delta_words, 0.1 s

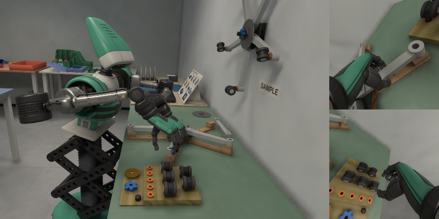R 25 383 733, 1 100 0, 100 -1 -7, 44, tips 15 17 124, 21 76 126, 4 76 125, -13 77 122, -27 79 109. L 86 521 1080, 1 100 6, -96 -1 29, 41, tips 15 -19 125, 21 -75 126, 4 -76 126, -13 -76 121, -29 -75 110. Base. Camera 590, 2 31 95, 100 -6 0

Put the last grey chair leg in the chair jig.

R right 0 open 1t500500500i500500500m500500500r500500500l500500500 L right 0 open 3t500502500i500499500m500499500r500499500l501496500 B500500500
